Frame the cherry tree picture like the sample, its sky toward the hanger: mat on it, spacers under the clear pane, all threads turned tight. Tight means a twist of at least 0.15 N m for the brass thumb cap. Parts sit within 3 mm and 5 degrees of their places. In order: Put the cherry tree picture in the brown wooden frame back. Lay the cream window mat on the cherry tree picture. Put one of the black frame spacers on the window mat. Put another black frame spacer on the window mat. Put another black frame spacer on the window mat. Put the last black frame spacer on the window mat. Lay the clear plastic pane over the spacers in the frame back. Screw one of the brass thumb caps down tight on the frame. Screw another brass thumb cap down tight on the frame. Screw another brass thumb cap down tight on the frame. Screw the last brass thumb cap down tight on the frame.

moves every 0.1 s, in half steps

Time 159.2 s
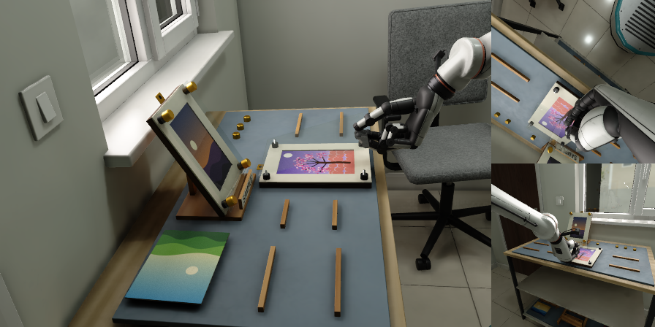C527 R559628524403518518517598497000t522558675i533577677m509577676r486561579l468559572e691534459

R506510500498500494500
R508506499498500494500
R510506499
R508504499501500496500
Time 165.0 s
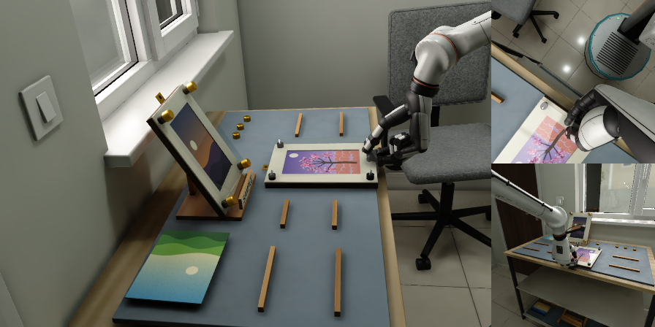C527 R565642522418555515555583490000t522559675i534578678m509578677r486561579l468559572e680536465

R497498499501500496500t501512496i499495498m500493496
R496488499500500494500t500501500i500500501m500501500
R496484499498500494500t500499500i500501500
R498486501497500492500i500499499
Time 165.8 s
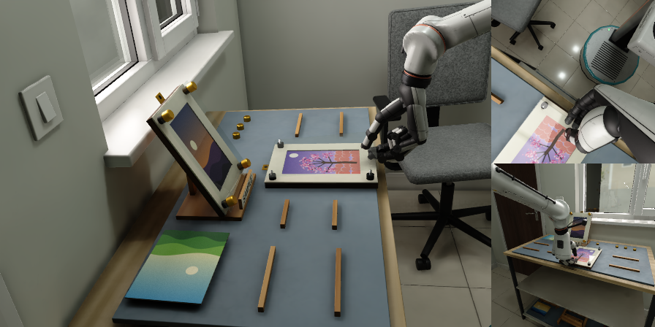C527 R565639522425564514563576488009t522553675i534583678m509583678r486560580l468559573e677536466

R506496498497500492500t500483501i500513499m500514499r500498505l501498504
R508498499498500494500t500490502i500511500m500511500r500498509l501498508
R510498499t500498501m500503500r500500506l501499505
R510498499501500496500r500500505l501500504
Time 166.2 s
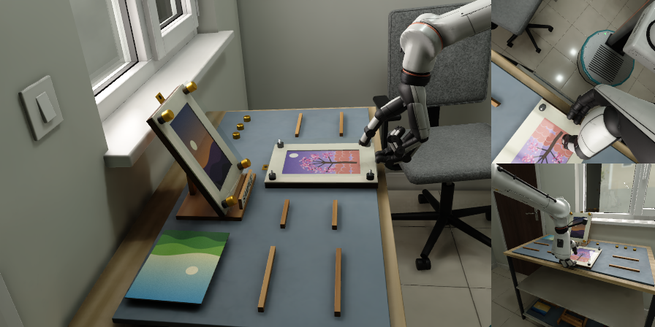C527 R566639522427567513566574488034t522541677i534597677m509596677r486559589l469556581e676537467

R512498498i500499500m500497500r500500503l501500502
R511498496499500496500i500496501m500497501l501500502
R514496497i500495501m500497501r500499502l500500502
R514494497499500498500r500499502l500500502
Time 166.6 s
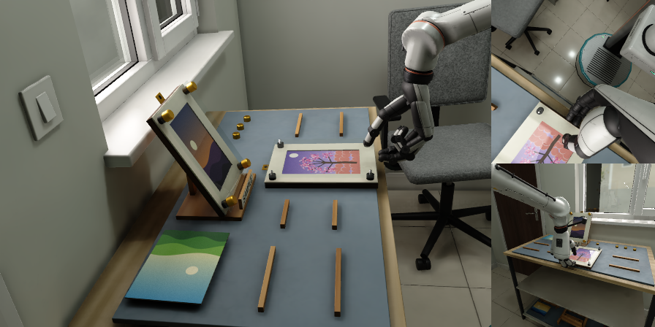C527 R569639521429569513568572487030t522542677i534593678m509592678r486558592l469556583e677536466

R514490497
R510484499
R506484500r500500501
R504488499
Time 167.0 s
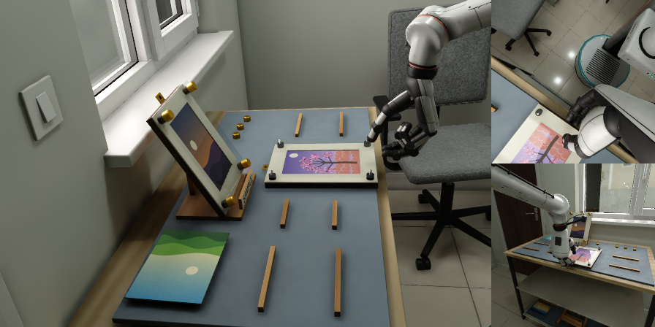C527 R571636521429570513568572487029t522542677i534592678m509592678r486557594l469556584e679536465

hold
hold
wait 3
R501500502
hold
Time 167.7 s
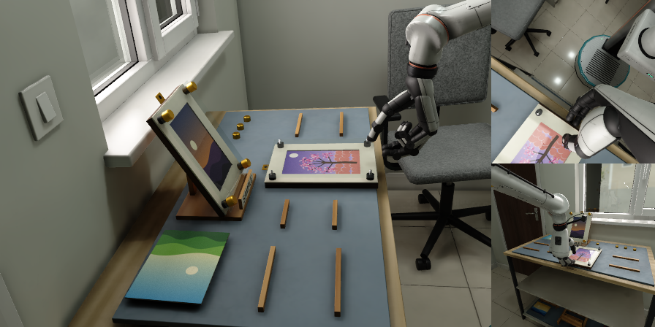C527 R571636521429570513568572487029t522542677i534592678m509592678r486557594l469556584e679536465

hold
R502498499
hold
R500498500502498499500t500499500
R498494501505486490500
R494490500508472480500i500501500m500501500
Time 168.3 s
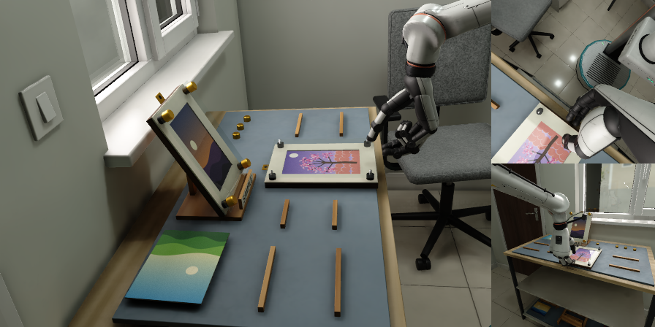C527 R571635521432573509573568494029t522541677i534592678m509592678r486557594l469556584e678536465

R486484503512458468500
R482480502516446461500t500499500i500502500m500502500
R479480501517442458500
R478482499519440457500t500498500m500502500
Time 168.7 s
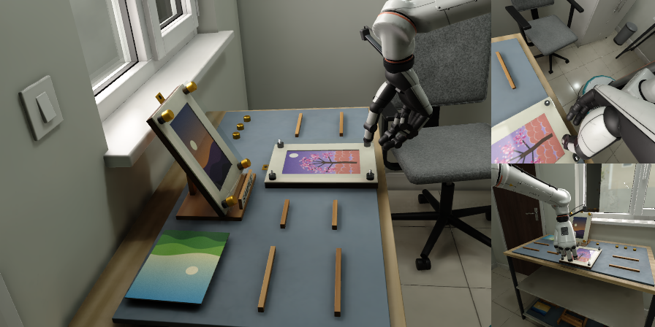C527 R568632521455589495584544533032t522540677i534594678m509594678r486557594l469556584e667539469

R478482497519440457500
R477482495519440457500t500498500i500501500
R477484495519440457500
R479486495518438462500
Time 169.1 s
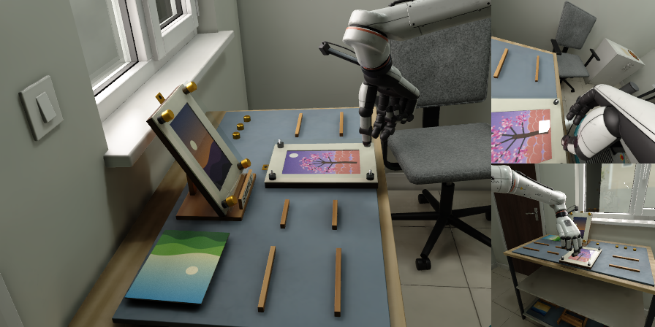C527 R565629520489599495568512573035t521538677i534595678m509595678r486557594l469556584e654545469

R483490495514434474500
R488494496511430488500
R490494497505428496500
R492496496502426499500
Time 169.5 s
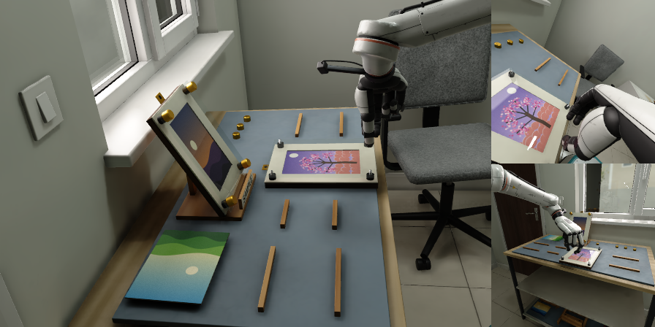C527 R563628519501600498522502598035t521538677i534595678m509595678r486557594l469556584e657543465

R491496499501424502500
R491496499501424504500
R493496498499424504500
R492496496499424504500
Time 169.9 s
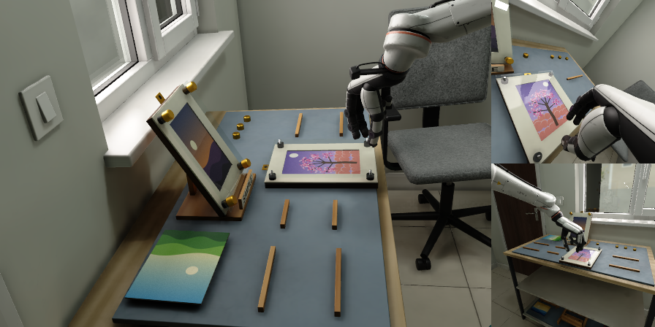C527 R561628519502600498465503594036t521538677i534595678m509595678r486557594l469556584e671538463

R493496498499430504500
R493496498499434504500
R496496499499442504500
R496496499499448504500
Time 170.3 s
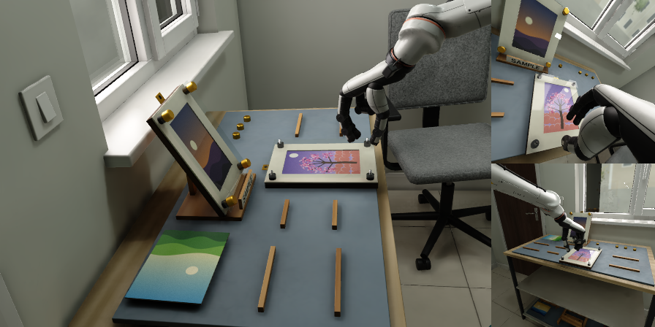C527 R559628518503600499426503567036t521538677i534595678m509595678r486557594l469556584e678536463

R496496499499452503500
R496498501499454503500
R496498501499454503500
R494496500499454503500
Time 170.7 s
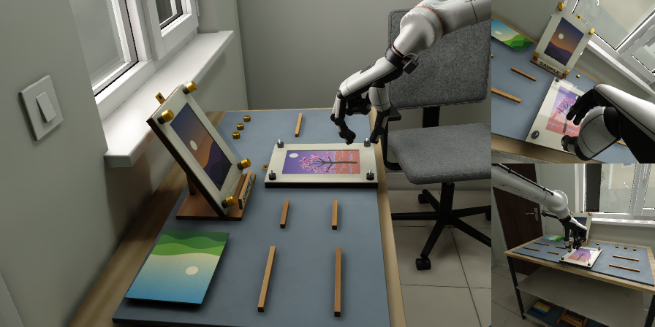C527 R558628518503600500407503537036t521538677i534595678m509595678r486557594l469556584e678536465

R494496500499454503500
R496498499499450503500
R496498499499452503500
R496498499499460503500
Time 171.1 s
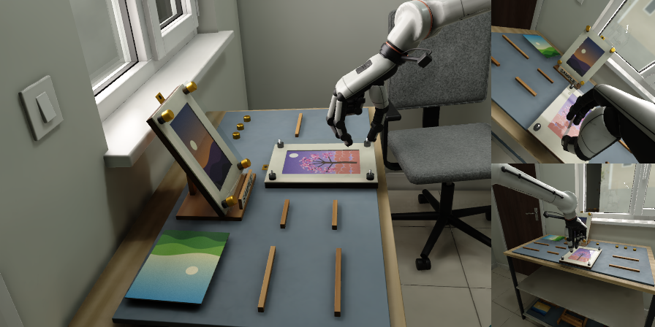C527 R556628518502600501400502502036t521538677i534595678m509595678r486557594l469556584e674537469

R496498499498472501500
hold
R502498499498498501500
hold
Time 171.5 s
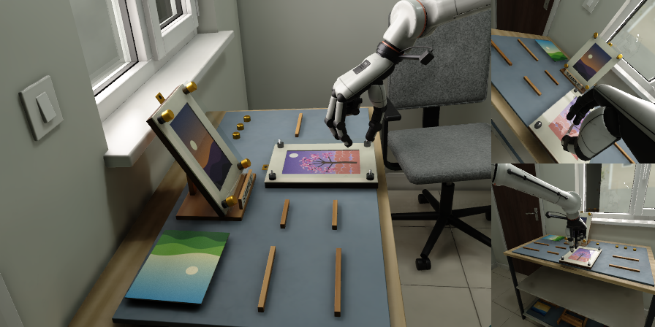C527 R556628518502600501400502493036t521538677i534595678m509595678r486557594l469556584e672538471

R502496499498500501500
hold
hold
B501498500
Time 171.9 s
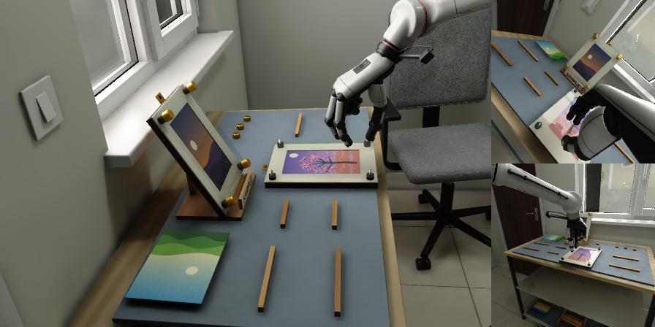C527 R556628518502600500400502492036t521538677i534595678m509595678r486557594l469556584e672538471

B504492500
R501500502 B510482500
B517470500
B522460499
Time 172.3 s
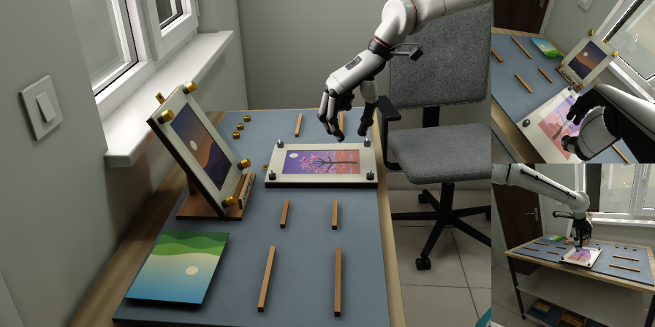C527 R551628528501600500400501493036t521538677i534595678m509595678r486557594l469556584e668538479

B525453499
B528448499
B530446500
B530446500
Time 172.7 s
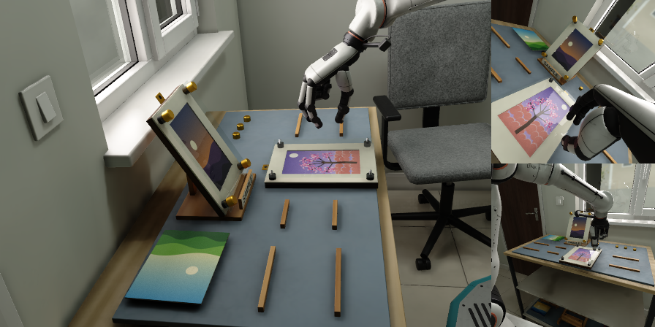C527 R541628552502600500400502493036t521538677i534595678m509595678r486557594l469556584e658538502

B528448499
B525455499
B521462500
B516471500
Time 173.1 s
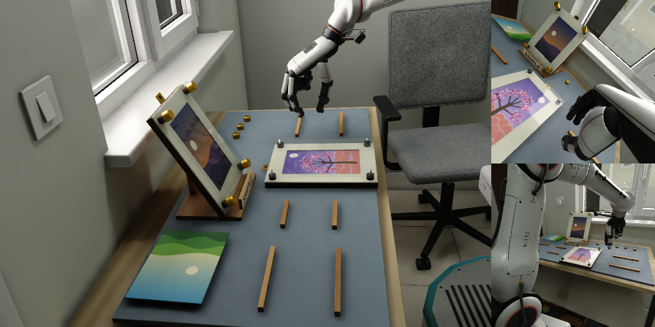C527 R532628572502600499400502493036t521538677i534595678m509595678r486557594l469556584e649538523

B509483499
hold
hold
hold
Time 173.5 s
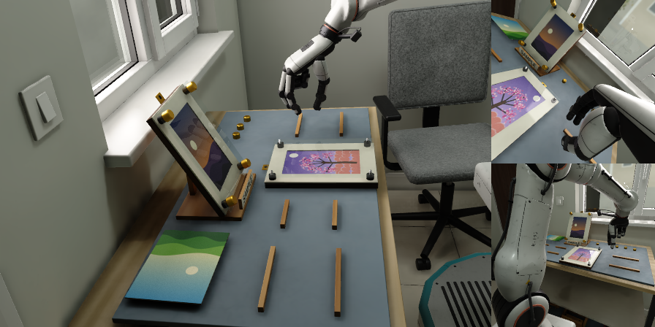C527 R531628575502600500400502493036t521538677i534595678m509595678r486557594l469556584e647538528

hold
R496500501
R477500508
R452502515500502500500
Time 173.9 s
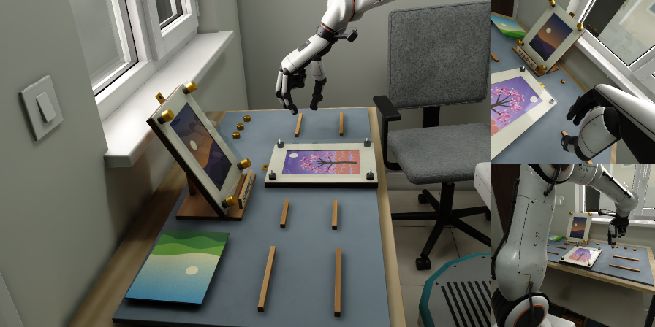C527 R528628576502600500400502493036t521538677i534595678m509595678r486557594l469556584e645539529

R430506523500504500500
R411504530500504500500
R403506531501504502500
R403506531501506502500
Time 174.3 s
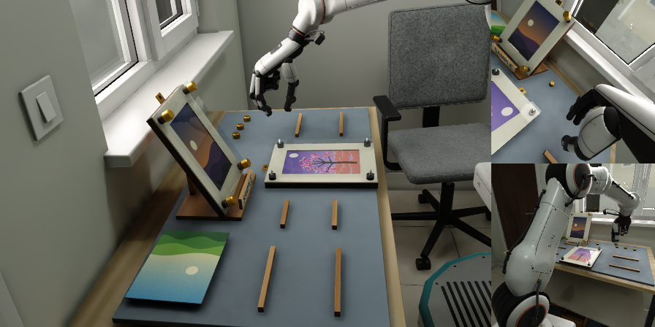C527 R508630583503600499400503496036t521538677i534595678m509595678r486557594l469556584e630547537

R403506531
R403504532501504504500
R411504530501504504500
R420504526501504504500
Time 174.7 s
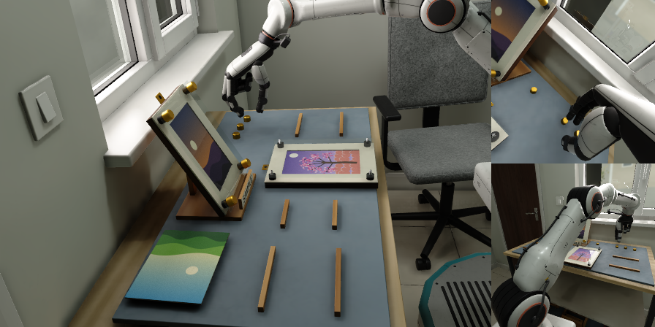C527 R488631589503600499400503499036t521538677i534595678m509595678r486557594l469556584e612563545

R431506520501504504500
R447508517
R465510510501502504500
R485512505
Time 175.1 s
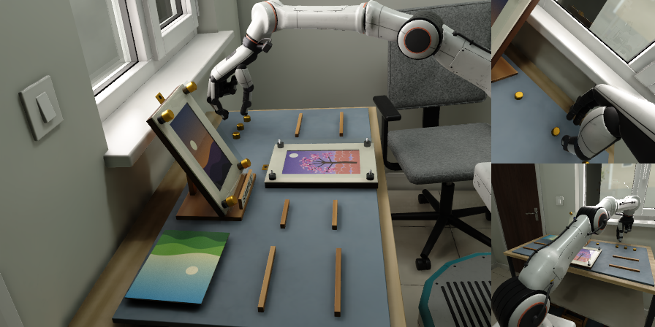C527 R478634592503600499400503501036t521538677i534595678m509595678r486557594l469556584e601579550

R498510501
hold
R502498499
hold
hold
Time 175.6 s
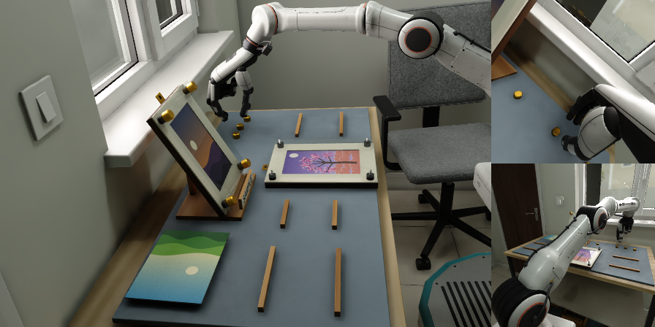C527 R478635592502600500400502501036t521538677i534595678m509595678r486557594l469556584e601578549

hold
hold
R503496497
hold
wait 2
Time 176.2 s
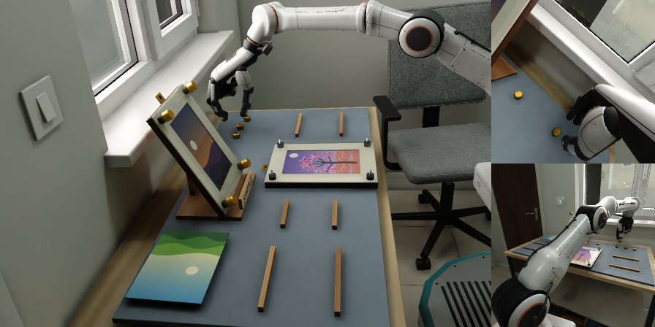C527 R478635592502600500400502501036t521538677i534595678m509595678r486557594l469556584e601578549

R503522490
R504542482
R501546480
R502534487
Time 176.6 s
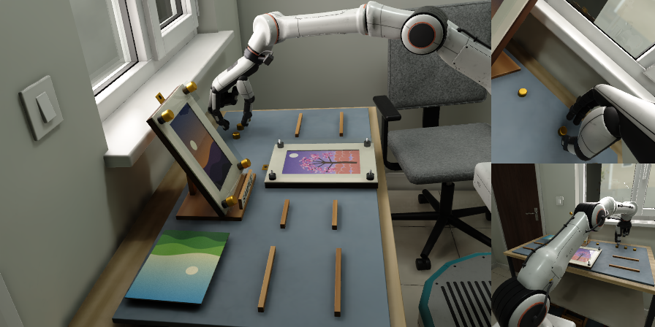C527 R478642589502600499400502501036t521538677i534595678m509595678r486557594l469556584e602575548

R502530493
R501524496
R501520497
R502516499
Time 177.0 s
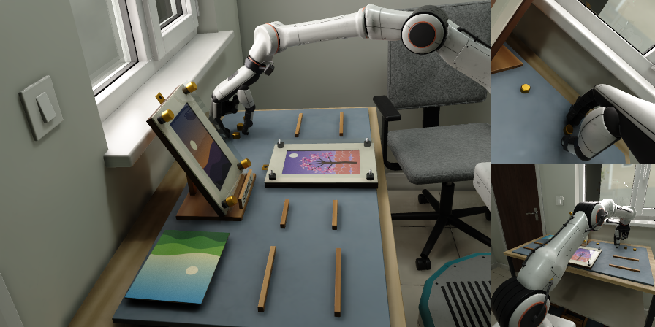C527 R478648589502600500400502501036t521538677i534595678m509595678r486557594l469556584e602575547

R502508499
R502502499
hold
Ri500501500m500501500
hold
R502500499
R502498499t500503500i500497500m500497500
Rt500505500i500495500m500495500
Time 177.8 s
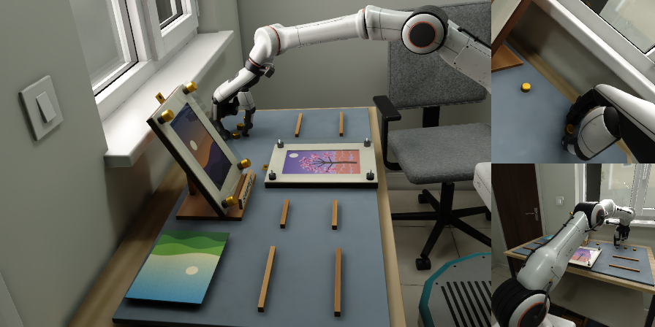C527 R478649589501600499400501501035t521538677i534594678m509594678r486557594l469556584e602575547

Rt500505500m500495500
R504498499t500505500i500494500m500495500
Rt500504500i500494500m500495500
Rt500504500i500494500m500495500
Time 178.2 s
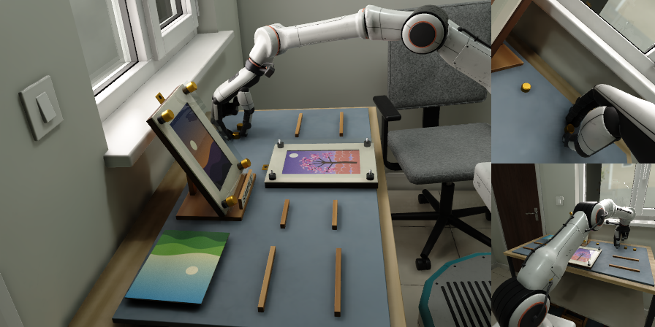C527 R478649589502600500400502501022t522545677i534588679m509588678r486557594l469556584e602575547

Rt500504500i500493500m500495500
Rt500504500i500493500m500495500
Rt500499500i500493500m500499500
Rt500502499i499497499m500498499
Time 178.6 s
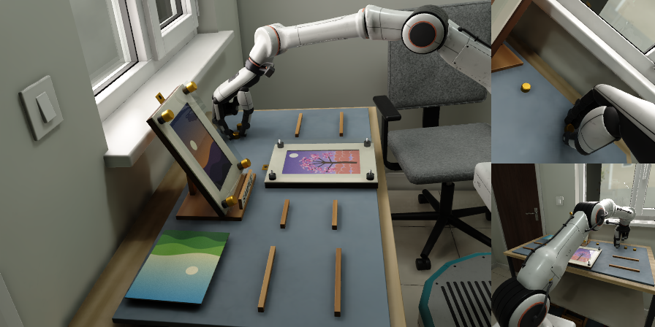C527 R478649589501600500400501501016t522546677i534582679m509584679r486557594l469556584e602575547

R502500499t500508498i499496498m500496498r500500499l501500499
Rt501515496i498494497m500494497r500500496l501501496
Rt501518495i498492497m500492497
Rr500500496l501501496
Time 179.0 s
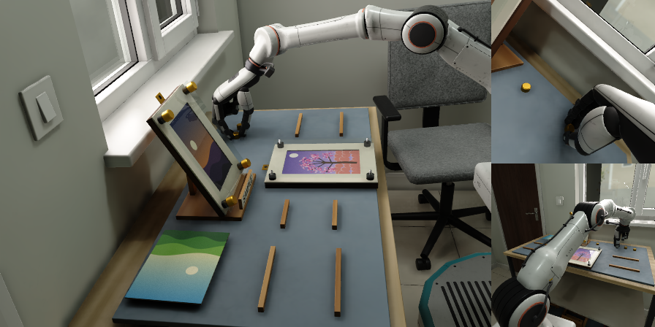C527 R478649589502600500400502501013t522548677i534581678m509583678r486557591l470557581e602575547

Rr500500496l501501497
Rr500500496l501501497
Rr500501496l500501497
R502496499r500501496l500500497
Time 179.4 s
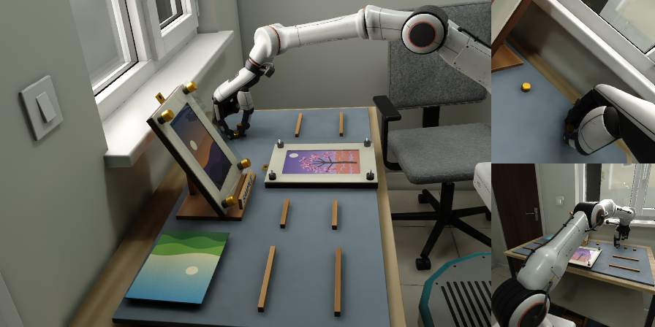C527 R478649589502600500400502501013t522548677i534581678m509583678r486558586l470558577e602575547

R502486499r500501496l500501497
R502468499
R502438499r499501497l500501497
R503418497502498499500
